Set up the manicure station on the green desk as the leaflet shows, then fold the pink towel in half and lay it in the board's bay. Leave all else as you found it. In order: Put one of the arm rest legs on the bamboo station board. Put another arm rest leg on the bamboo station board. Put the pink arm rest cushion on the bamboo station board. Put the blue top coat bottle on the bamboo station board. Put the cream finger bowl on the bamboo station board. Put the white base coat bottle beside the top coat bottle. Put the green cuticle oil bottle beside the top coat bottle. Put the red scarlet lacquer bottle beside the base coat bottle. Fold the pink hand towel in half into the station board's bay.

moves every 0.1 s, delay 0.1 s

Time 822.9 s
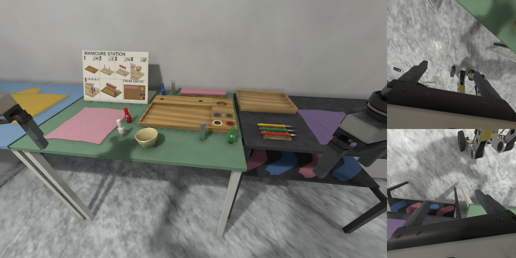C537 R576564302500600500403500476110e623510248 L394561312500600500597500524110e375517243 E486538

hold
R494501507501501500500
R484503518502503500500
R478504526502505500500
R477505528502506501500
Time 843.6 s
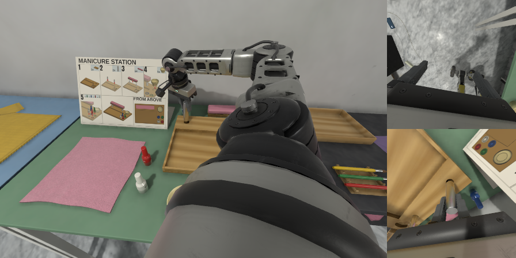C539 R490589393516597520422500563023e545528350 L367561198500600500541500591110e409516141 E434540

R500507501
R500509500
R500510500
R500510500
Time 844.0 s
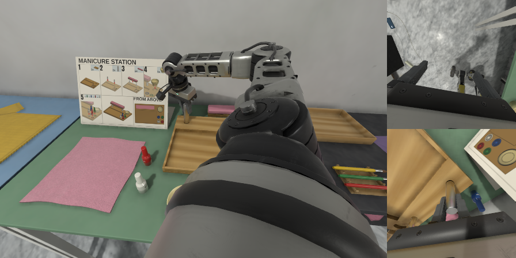C539 R490592393517596520422501563023e544529350 L367561198500600500541500591110e409516141 E434540

R500509500
R500506500500500500523
R500503500
hold
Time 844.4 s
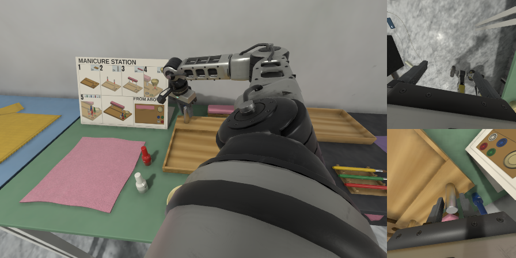C539 R490595393517596520422501563046e544529350 L367561198500600500541500591110e409516141 E434540

hold
R500498500
R500486500
R501474500
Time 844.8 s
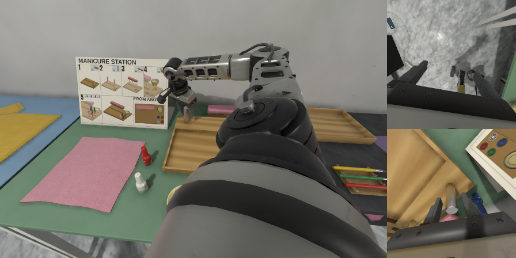C539 R490595393517596520422501563046e544529350 L367561198500600500541500591110e409516141 E434540

R509471503499504501500
R519475507499508501538
R530484512499513501500e514493495
R539493514499516501500e517495493
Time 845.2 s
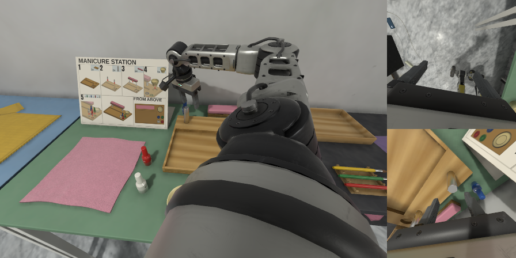C539 R495583395517597518427500569076e547526349 L367561198500600500541500591110e409516141 E434540

R543499516499518502500
R543503516498518502500
R543506516498518502500
R543507516499518502500
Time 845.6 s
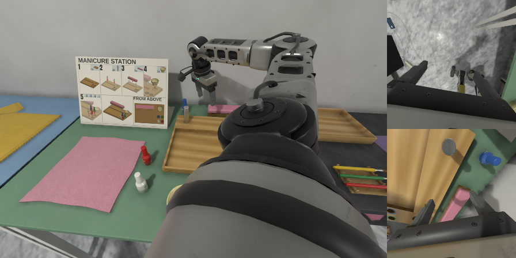C539 R514583402519598510448501586084e553523345 L367560198500600500541500591110e409516141 E434540

R543508516500518502500
R543510516500518502500
R543511516500518502500
R542513516500518502500
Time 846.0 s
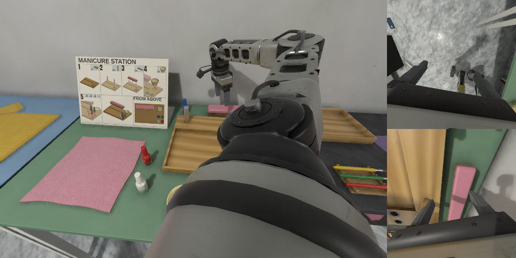C539 R533587409517598504474500596084e556522344 L367560198500600500541500591110e409516141 E434540

R541516516500518502500
R539519516500517502500
R530521512500513502500
R520519508501508501500
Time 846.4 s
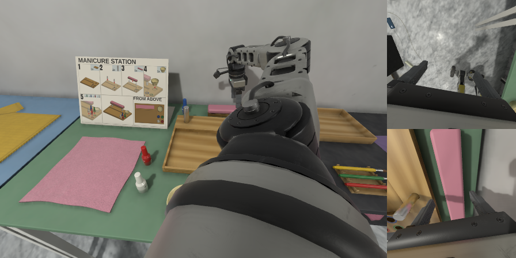C539 R551596416514599499501501600084e551526347 L367560198500600500541500591110e409516141 E434540

R510511504501504500500
hold
hold
hold
R500512499
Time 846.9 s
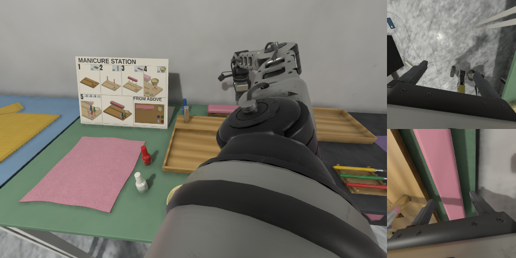C539 R554598418514599499505500600084e549527348 L367560198500600500541500591110e409516141 E434540

R500524498
R500527499
R500523500
R500513500
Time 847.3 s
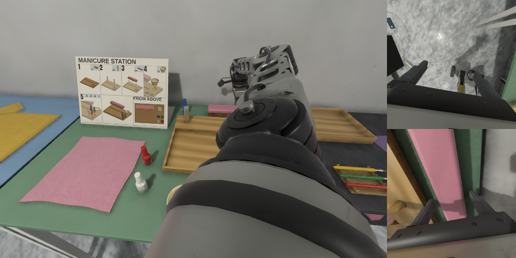C539 R554606417514599499505500600084e547530349 L367560198500600500541500591110e409516141 E434540

R500504500
hold
R500500500500500500460
R500500500500500500460
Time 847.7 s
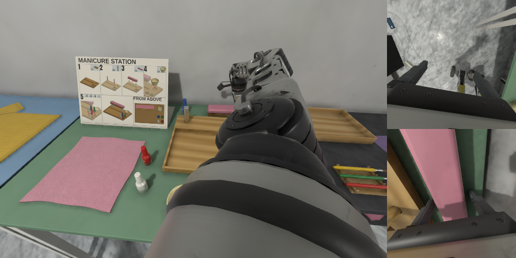C539 R554610417514599500505500600084e545531349 L367560198500600500541500591110e409516141 E434540

R500500500500500500460
R500500500500500500490
R500498500500500500490
R500487500500500500490
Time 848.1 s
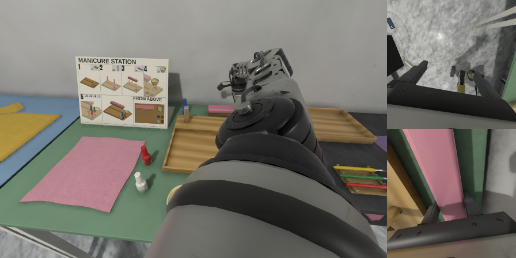C539 R554610417514599499505500600053e546531349 L367560198500600500541500591110e409516141 E434540

R498472498500500500490
R491461492
R483456486
R477457481500501500500e525484486
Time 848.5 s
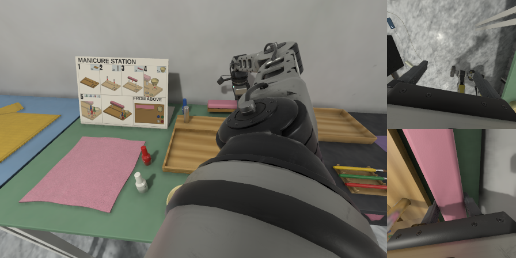C539 R552600416514599499505500600053e551526347 L367560198500600500541500591110e409516141 E434540

R472461477
R468466475
R466470473499501500500
R464474471
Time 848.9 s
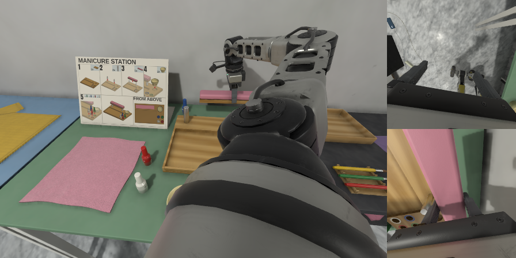C539 R539581405514599500506499600053e562518340 L367560198500600500541500591110e409516141 E434540

R463479470499502501500
R464490471
R467502474499501500500e499502501
R478515483e497504503
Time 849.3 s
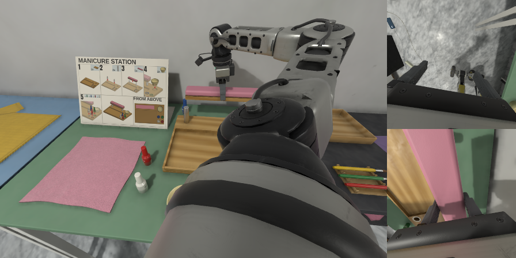C539 R525574394514599500508499600053e563517338 L367561198500600500541500591110e409516141 E434540

R490521492e498503502
R497515498e499502501
R499504499500500501500
hold
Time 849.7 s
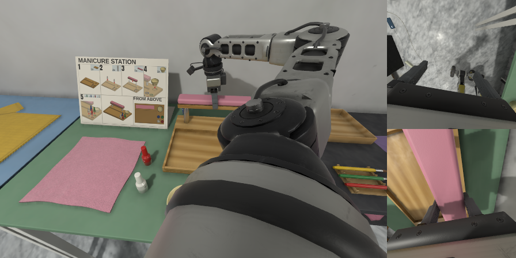C539 R519581389514599499508500600053e562518339 L367560198500600500541500591110e409516141 E434540

R500499500
hold
R500502500
R501504500
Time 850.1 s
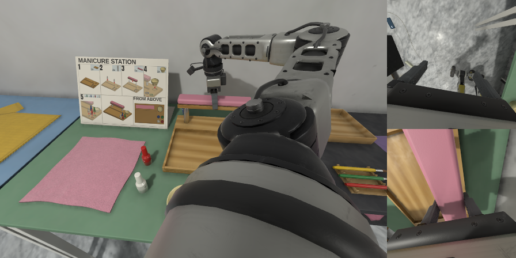C539 R519581389514599499508500600053e562518339 L367560198500600500541500591110e409516141 E434540

R500506500
R500508500
R500509499
R500509500
